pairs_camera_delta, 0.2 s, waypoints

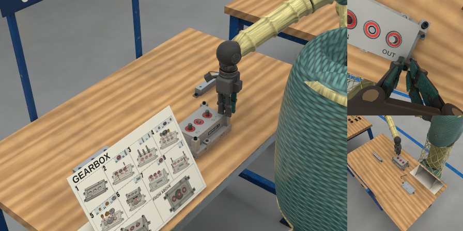R 192 -24 1926, 2 80 60, 55 -51 66, 17. Base. Camera 1242, -2 -80 -60

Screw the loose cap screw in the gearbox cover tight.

position x=-1 y=-1 z=+0 rotation rx=-0.6 ry=-19.1 rz=-14.3 | base forward=+0 left=+0 turn_left=+0.0
